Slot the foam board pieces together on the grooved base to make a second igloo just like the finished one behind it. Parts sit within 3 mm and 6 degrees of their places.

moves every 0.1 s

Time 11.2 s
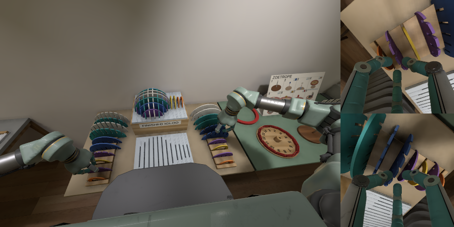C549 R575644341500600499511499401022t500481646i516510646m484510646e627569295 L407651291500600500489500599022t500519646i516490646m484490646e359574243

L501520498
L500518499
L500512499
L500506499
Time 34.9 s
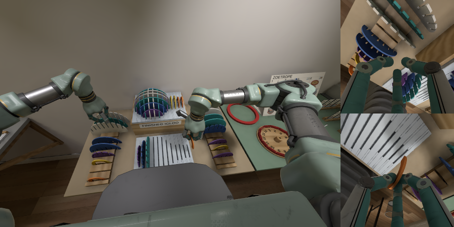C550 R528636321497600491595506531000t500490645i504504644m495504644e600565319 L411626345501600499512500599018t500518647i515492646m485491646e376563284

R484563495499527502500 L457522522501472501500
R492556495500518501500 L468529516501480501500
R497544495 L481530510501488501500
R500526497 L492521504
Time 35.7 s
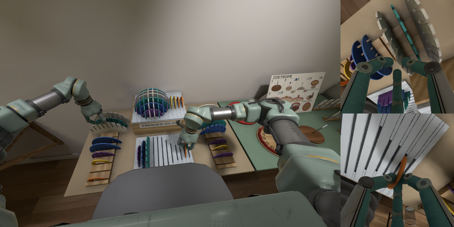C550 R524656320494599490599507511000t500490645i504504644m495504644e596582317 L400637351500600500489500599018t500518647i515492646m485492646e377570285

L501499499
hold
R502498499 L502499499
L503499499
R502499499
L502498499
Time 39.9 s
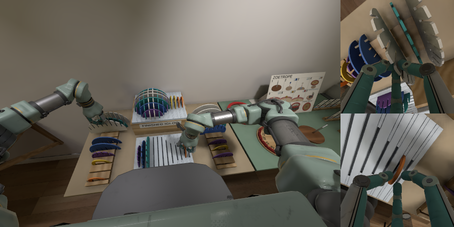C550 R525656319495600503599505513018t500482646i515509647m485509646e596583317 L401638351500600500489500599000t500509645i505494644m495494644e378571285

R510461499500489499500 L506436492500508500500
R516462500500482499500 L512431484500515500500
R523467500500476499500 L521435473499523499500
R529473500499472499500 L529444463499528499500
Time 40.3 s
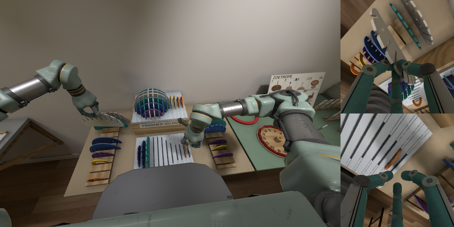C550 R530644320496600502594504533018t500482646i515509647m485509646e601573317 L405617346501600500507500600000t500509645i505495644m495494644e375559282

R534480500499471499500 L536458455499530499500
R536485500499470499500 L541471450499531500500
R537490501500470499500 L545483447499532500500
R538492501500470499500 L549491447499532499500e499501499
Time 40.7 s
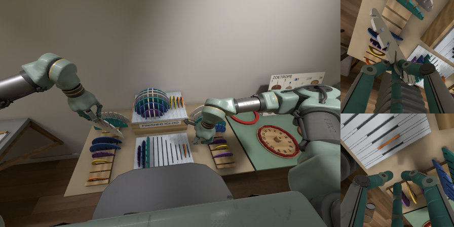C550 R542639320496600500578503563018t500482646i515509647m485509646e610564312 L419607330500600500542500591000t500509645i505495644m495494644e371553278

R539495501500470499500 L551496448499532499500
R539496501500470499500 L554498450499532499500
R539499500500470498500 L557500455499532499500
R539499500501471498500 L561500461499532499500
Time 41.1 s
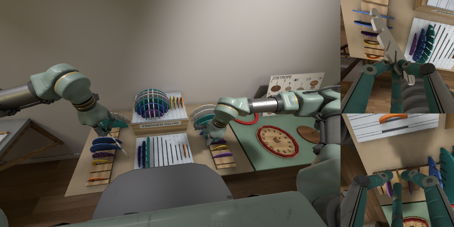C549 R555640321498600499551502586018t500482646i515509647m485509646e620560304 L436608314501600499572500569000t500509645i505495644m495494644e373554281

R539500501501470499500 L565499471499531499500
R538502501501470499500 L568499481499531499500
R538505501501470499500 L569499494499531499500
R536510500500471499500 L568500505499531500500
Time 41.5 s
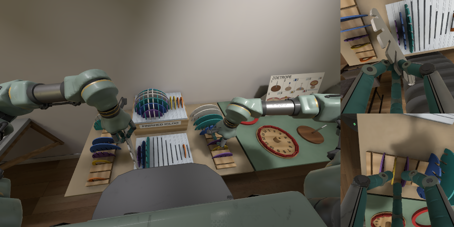C549 R567641321499600500519501598018t500482646i515509647m485509646e627557296 L459608309500600498592500539000t500509645i505495644m495494644e387554297

R534516500500472499500 L561506513499527500500
R529522500501474499500 L551515516499523500500
R520526500501481499500 L535535513500516499500
R511525499501488499500 L520554508500511499500
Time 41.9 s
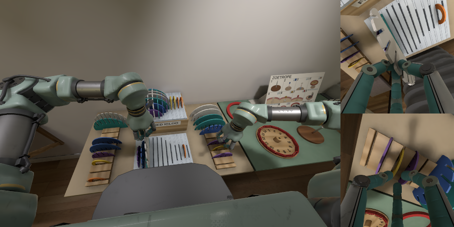C550 R576649322500600500492500600018t500482646i515509647m485509646e631558290 L475615314499600496599501515000t500509645i505495644m495494644e404555309

R504516499 L508567503
L502569500
R499501499 L499558498
L499543498
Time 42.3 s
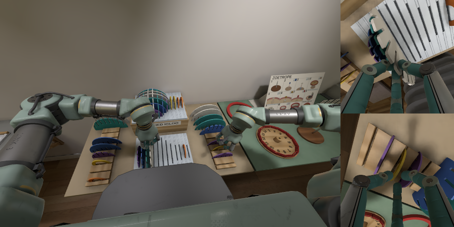C550 R577652321500600500489500599018t500482646i515509647m485509646e631560290 L476637314500600496599501511000t500509645i505495644m495494644e407569309

R500499498500500500500 L500525498
hold
hold
hold
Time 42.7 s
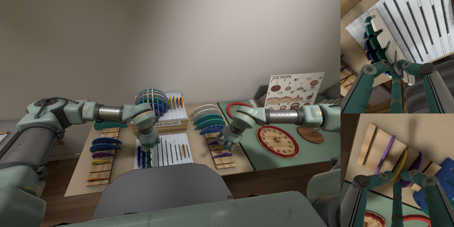C550 R577652321500600500489500599018t500482646i515509647m485509646e631560290 L476642314500600497599501512000t500509645i505495644m495494644e407574308

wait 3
L498498499
R498498499 L497498499
hold
hold
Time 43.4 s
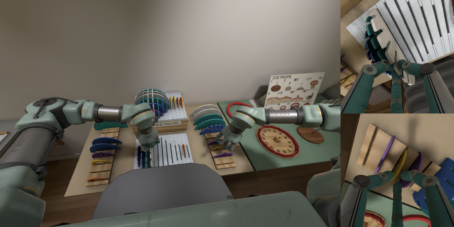C550 R577652321500600500489500599018t500482646i515509647m485509646e631560290 L476641314500600497599501512000t500509645i505495644m495494644e407573308

hold
hold
R499504500 L500503498
R499509500 L500507498
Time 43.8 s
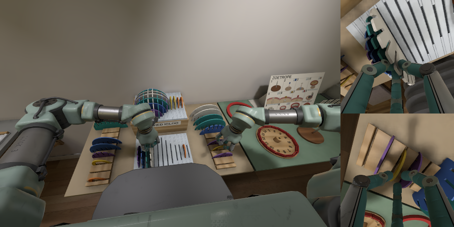C550 R577653322500600500489500599018t500482646i515509647m485509646e631560290 L476642314500600497599501512000t500509645i505495644m495494644e407574308

R499514500 L500510498
R499515500 L500510499
R499513499 L499507501
R499509499 L499504503
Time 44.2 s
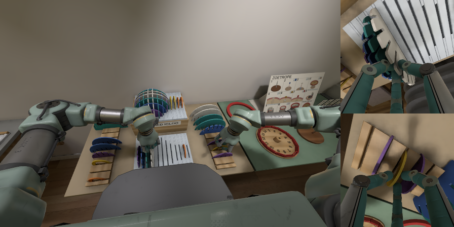C550 R577658322500600500489500599018t500482646i515509647m485509646e629563292 L476645314500600496599501512000t500509645i505495644m495494644e407576308

R499505499 L499504501502500500500
L500505497503500500500
L500504496503500500500
hold
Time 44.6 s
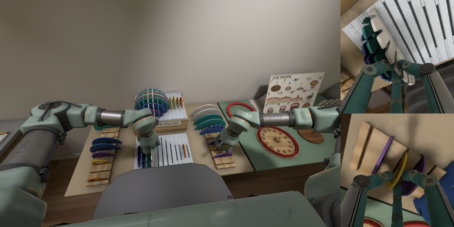C549 R577659322500600500489500599018t500482646i515509647m485509646e629563292 L476647314500600499599500512000t500509645i505494644m495494644e407577308

hold
hold
Rt500503500i496498500m503498500 Lt500476484i474517476m526517476
Rt500504500i496497500m504497500 Lt500491496i490507494m510507494
Ri496497500 Lt500501500i501500500m499500500
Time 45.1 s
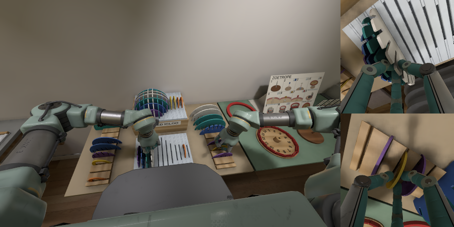C549 R577659322500600500489500599014t500485646i512507647m487508647e629563292 L476647314500600499599500512000t500509645i505494644m495494644e407577308

Rt500504501i495497500m504497500 Lt500502500i502499500m499499500
Rt500504501i495497500m504498500 Lt500503499i502499499m498499499
Rt500499500i495497500m505497500 Lt500503499i502499499m498499499
Rt500499499i500499499m505497499 Li502499500
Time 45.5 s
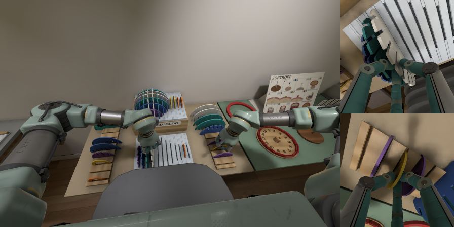C550 R577659322500600500489500599006t500487648i508505648m491506647e629563292 L476647314500600499599500512007t500513645i508493644m492493644e408577308

Ri501500499m505496499
Rt500510496i490494494m508495495 Lt500501501i504499502m496499502
Rt500523488i474485481m523486481 Lt500502501i505499502m495499502
Rt500533478i463479464m534480464 Lt500502501i505499502m495499502
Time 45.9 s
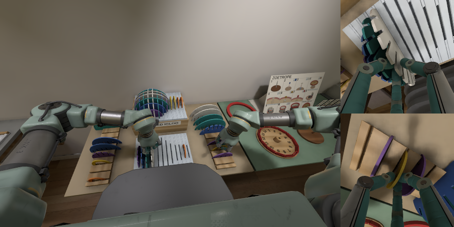C550 R577659322500600500489500599001t500488646i506504646m495504646e629563292 L476647314500600499599500512013t500515646i511492645m489492645e407577308

Rt500534476i463478460m536479460 Lt500502501
Lm498500501
Rt500532476 Li501500500
Li501500500
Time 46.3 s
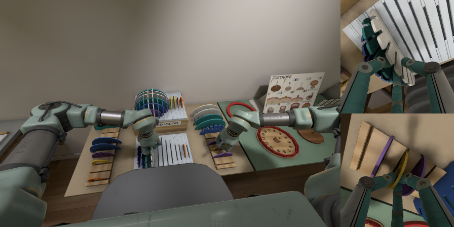C550 R577659322500600500489500599000t500489646i505504645m495504646e629563292 L476647314500600499599500512018t500517647i514491646m486491646e407577308

Lm499500500
hold
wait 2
R499489499 L499491498
R499478499 L498480498
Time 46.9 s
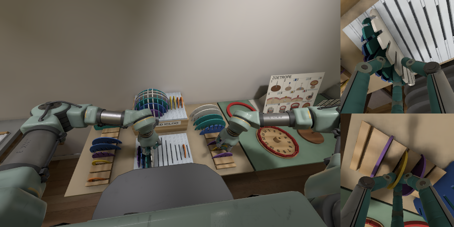C550 R577658322500600500489500599000t500490646i505504645m495504646e629563292 L476647314500600499599500512018t500517647i515491646m485491646e407577308

R497462499500503500500 L496466498500499500500
R494450498500508500500 L491457497500496501500e490476501
R486445497499517499500 L479456495500488500500
R478446497499525499500 L465462492500480500500
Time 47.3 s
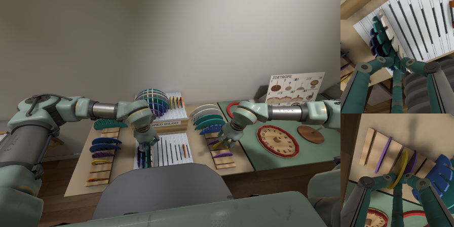C550 R575644322500600500497500600000t500490646i505504645m495504646e631557290 L474634314499600500599501516019t500517647i515491646m485491646e404569308

R467452497498531498500 L453472490500473500500
R458460497498534498500e476485531 L445483489500469500500
R451470497498535499500e469490537 L443492488500467500500
R448478496498536499500e463495540 L442497487500467500500
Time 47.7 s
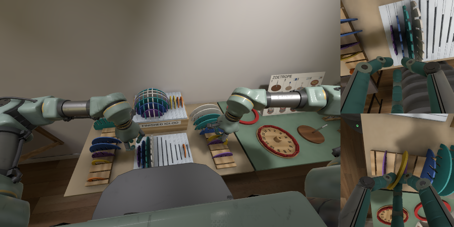C549 R563630322502600498534501594000t500490646i505504645m495504646e625552298 L457627311500600500588500548019t500517647i515491646m485491646e388566297

R446485496498536499500e462500540 L443499487500467500500
R444490496497536500500 L442499487500466500500
R443496496498536500500 L443502487500466500500
R443501496498536500500 L443505487500466501500
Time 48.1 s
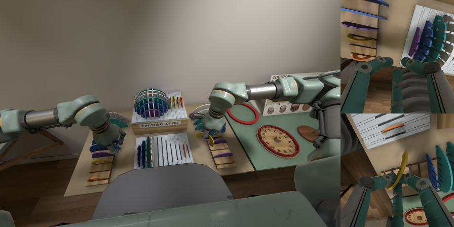C550 R545626321501600495569503572000t500490646i505504645m495504646e612553311 L438627307501600500563500578019t500517647i515491646m485491646e373567280

R445507495498535500500 L444509487500466501500
R447514496498535501500 L445513488500466501500
R452524496498535501500 L448520489500466500500
R458534496498534502500 L451526489500467500500
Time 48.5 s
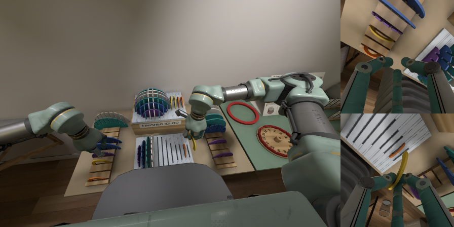C549 R527630320498600492592505539000t500490646i505504645m495504646e598561321 L420631303500600500528500596019t500517647i515491646m485491646e363567262

R470546497499528501500 L458537490500468500500
R481553498499520501500 L467544492500471501500
R491551498500512501500 L479544494501479501500
R497542499 L488538497501487501500
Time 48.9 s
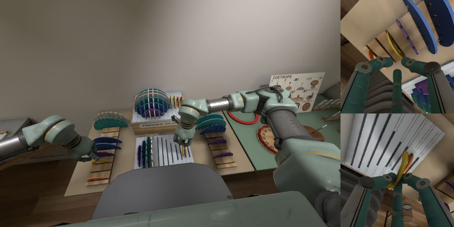C549 R519646319496600491599506513000t500490646i505504645m495504646e590575322 L408645301501600500494500600019t500517647i515491646m485491646e361571251

R501526499 L495524498
hold
hold
L501499498500500500500
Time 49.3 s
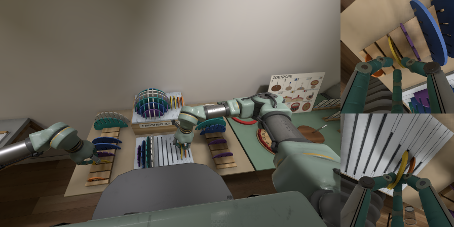C549 R518653319495600492599506511000t500490646i505504645m495504646e590579321 L406651301500600500489500599019t500517647i515491646m485491646e361574250

hold
L502499499
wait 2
R502499499
R503499499
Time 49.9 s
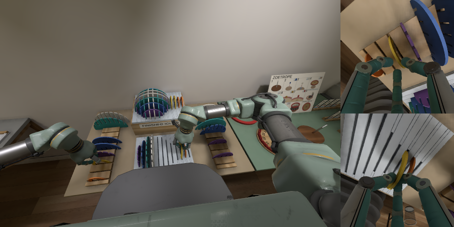C549 R518653319495600492599506511000t500490646i505504645m495504646e590579321 L406652301500600500489500599019t500517647i515491646m485491646e361574250

hold
hold
hold
R501501499500500497500 L502502499
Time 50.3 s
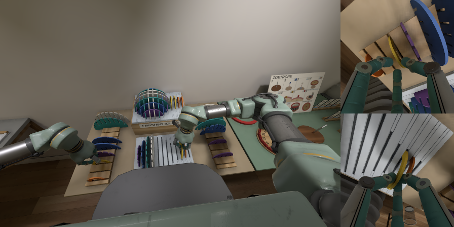C549 R519653319495600492599506511000t500490646i505504645m495504646e590579321 L406652301500600500489500599019t500517647i515491646m485491646e361574250

R500503499500500495500 L502507499
R500504499500500495500 L502512499
R500504499 L501514499
R501506499 L501512500
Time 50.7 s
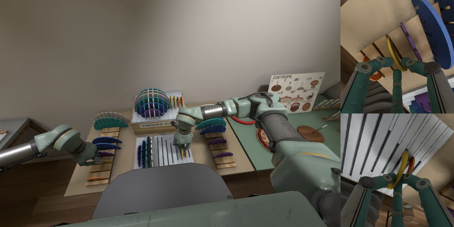C550 R519655319500600492599501511000t500490646i505504645m495504646e587579322 L407656301500600500489500599019t500517647i515491646m485491646e361575251

R501508500 L502509499
R501507502
R501504503501500500500
R501504500504500500500
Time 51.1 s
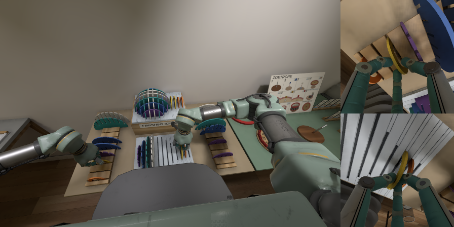C549 R519657320500600492599501511000t500490646i505504645m495504646e587580322 L407658301500600500489500599019t500517647i515491646m485491646e361577251

R501505496508500501500
R501504495
R501502496505500501500
R501500499 L501499499
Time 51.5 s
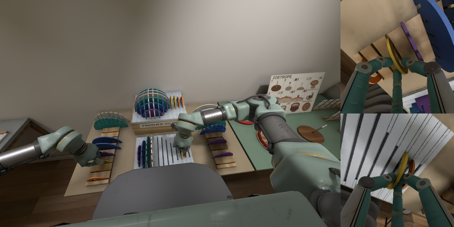C549 R519659319499600499599501511000t500490646i505504645m495504646e587582322 L407658301500600500489500599019t500517647i515491646m485491646e362577251

hold
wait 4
L502498500
L503498500
hold
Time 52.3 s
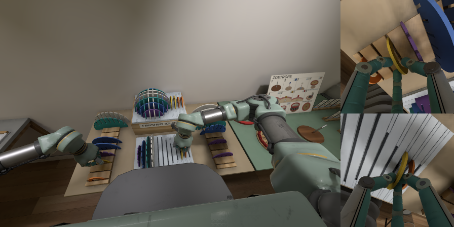C549 R519659319499600500599501511000t500490646i505504645m495504646e587582322 L407658301500600500489500599019t500517647i515491646m485491646e362577251

hold
hold
Rt500525484i470482473m529482473 Lt500496500i497502500m503502500
Rt500509496i488493493m511493493 Lt500495500i496502500m504502500
Rt500499500i501500500m499500500 Lt500495500i496503500m504502500
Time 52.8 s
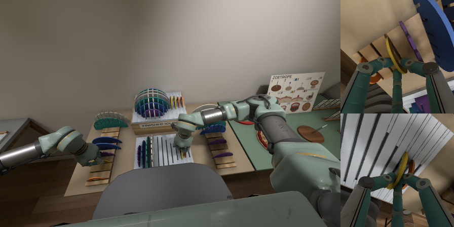C549 R519659319499600500599501511000t500489646i505504646m495504646e587581322 L407658301500600500489500599014t500514647i513492647m487493647e362577252

Rt500498500i502501500m499501500 Lt500495500i496503500m504502500
Rt500497499i503501499m498501499 Li496503500m504502500
Rt500497499i503501499m497501499 Lt500500499i495503500m500501500
Rt500494500i506503500m493503500 Li495504499
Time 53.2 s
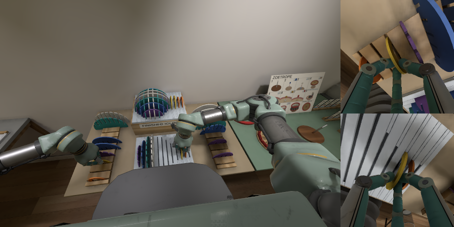C549 R519659319499600500599501511007t500485646i508506645m492506646e587582322 L407658301500600500489500599008t500512647i510494647m490493647e362577251

Ri506503501 Lt500500499i494504499
Rt500499501i505502501 Lt500491496i491506494m510506495
Ri503501501m497501501 Lt500478488i477514481m525514482
Lt500468478i467521465m535520467
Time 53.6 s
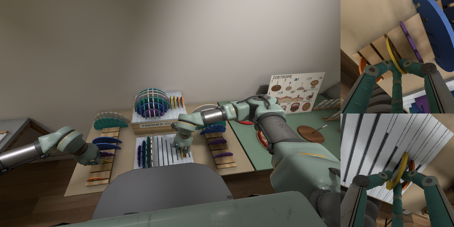C549 R519659319499600500599501511018t500482647i514508646m486508646e587582322 L407658301500600500489500599001t500511646i504496646m493495645e362577251

Lt500466475i466522461m536521462
Ri501500500 Lm535521464
Lt500468476
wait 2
R501491499 L501490498
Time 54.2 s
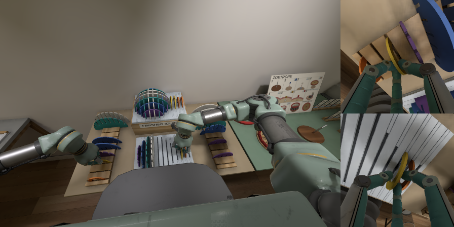C549 R519659319499600500599501511018t500482647i515509647m485508647e587582322 L407658301500600500489500599000t500510646i504496645m494496644e362577251

R501483499 L501478499
R502470500500498500500 L502460499500499500500
R504461500500496500500 L505445500500497501500
R510456504500489500500 L514434502500493501500
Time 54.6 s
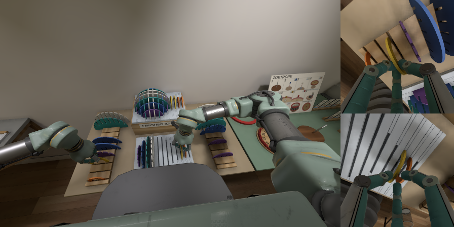C550 R519651319499600500599501513018t500483647i515509647m485508647e588576323 L408647301500600500488500599000t500510646i504496645m494496644e361573250

R517455508500481500500 L527431503500487501500
R525460514500475500500 L542437506500480501500e511485541
R530467517500472500500 L555447508500475502500e520491558
R535475520500470500500 L565460511500472502500e531498571
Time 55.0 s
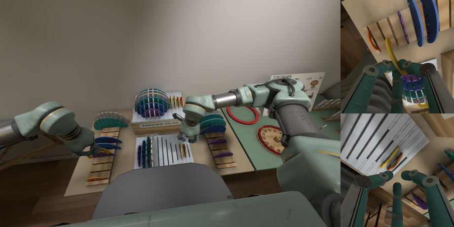C549 R526637324499600500593501537018t500483647i515509647m485508647e595563322 L419626303499600501469499595000t500510646i504496645m494496644e363567261

R537480521500470500500 L572470512500471502500e542505578
R539485522500470500500 L575479512500470502500e554510580
R540489523500470500500 L577487512500470502500
R541493523500469499500 L578492512501470502500
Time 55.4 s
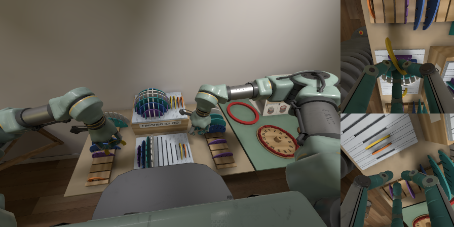C550 R538632331499600499575501567018t500483647i515509647m485508647e605555316 L443618307496600500439497579000t500510646i504496645m494496644e379570287

R541495523500469499500 L578496512500470502500e574507564
R541497523500469500500 L578499512500470502500e577502556
R540498523500470500500 L577503512500470502500e576500547
R541499523501470500500 L577507512500471501500e576502538
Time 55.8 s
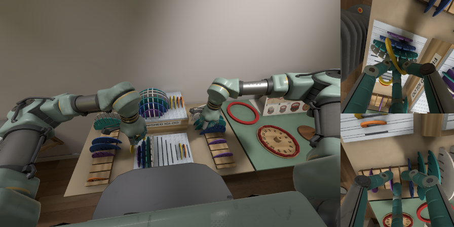C550 R552631339500600499547501588018t500483647i515509647m485508647e612551310 L468618311493600498416495554000t500510646i504496645m494496644e404571307

R540500523501469500500 L576511512500471501500e575505530
R539503523501469500500 L574518512500470501500e574507523
R538508522501470500500 L570526511500470501500e570515515
R535516520500472499500 L564537510500471501500e564527506
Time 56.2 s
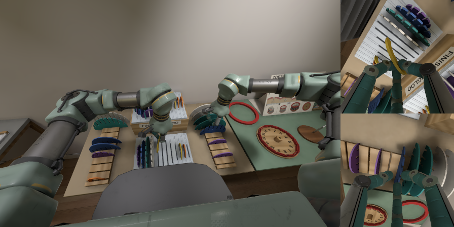C550 R565633347499600500513501599018t500483647i515509647m485508647e617550306 L494624316492600495403493522000t500510646i504496645m494496644e429573316

R531523518500475499500 L556547509499472501500e556534499
R521527512500482499500 L543557507499476500500e543538493
R512526507501489500500 L530563505500482500500
R504518502 L516557502501489500500
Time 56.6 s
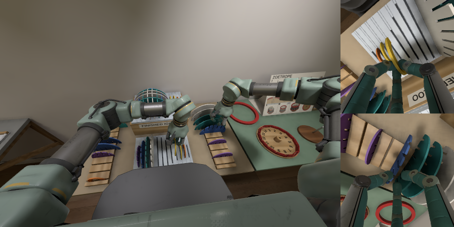C550 R573642352500600499490501600018t500483647i515509647m485508647e617553305 L510641318492599491401492494000t500510646i504496645m494496644e444585314

L506545499
L500527499
hold
L499504499
